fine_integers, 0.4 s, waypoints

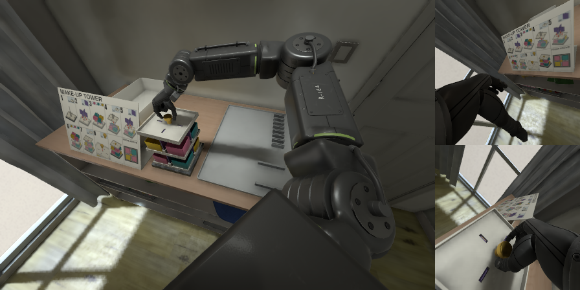R 570 -167 244, -1 -2 -100, 76 65 -2, 24, tips 13 14 105, 13 65 105, 5 37 61, -8 34 52, -18 33 48. L 504 264 306, 0 0 -100, -100 0 0, 81, tips 13 10 103, 18 -89 104, 3 -90 105, -11 -90 102, -24 -88 86. Base. Head -38 49. Camera 115 -48 583, 52 -40 -75, -61 -79 0
57038,-16710,24359,-13192,-28509,369,2425,1268,1386,10463,1299,6486,10540,545,3657,6083,-817,3367,5210,-1783,3255,4756,50384,26440,30562,22206,-22201,-10,8060,1265,1033,10331,1775,-8903,10426,334,-8952,10525,-1056,-9012,10209,-2366,-8787,8575,0,0,0,-6616,8537

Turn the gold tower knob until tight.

57137,-16791,24417,423,-31457,16,2461,1299,1392,10463,1296,6472,10540,546,3645,6221,-816,3379,5497,-1750,3249,4920,50423,26397,30553,22205,-22198,-16,8060,1265,1033,10331,1776,-8903,10426,334,-8952,10525,-1056,-9012,10209,-2366,-8787,8574,3,3,-2,-6602,8533
